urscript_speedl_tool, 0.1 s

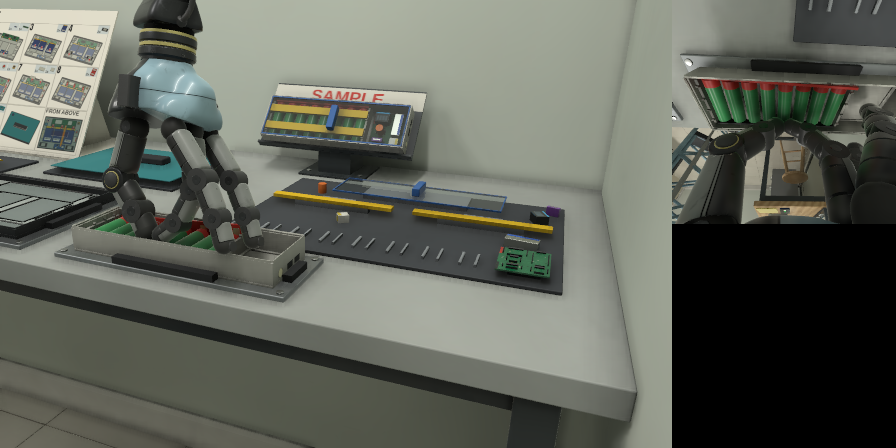R -194 222 596, -8 96 -25, 93 -1 -36, 0, tips 0 -11 174, 30 105 171, 0 9 177, -30 105 171. Base. Camera 269, 1 34 94, 100 -2 0

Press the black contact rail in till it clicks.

speedl(in_tool([0.000, 0.000, 0.000, 0.00, 0.00, 0.00]), a=5)
rq_move(255)
set_thumb([0.000, 0.000, 0.000])
set_index([0.000, 0.000, 0.000])
set_middle([0.000, 0.000, 0.000])
set_ring([0.000, 0.000, 0.000])
set_base([0.000, 0.000, 0.00])
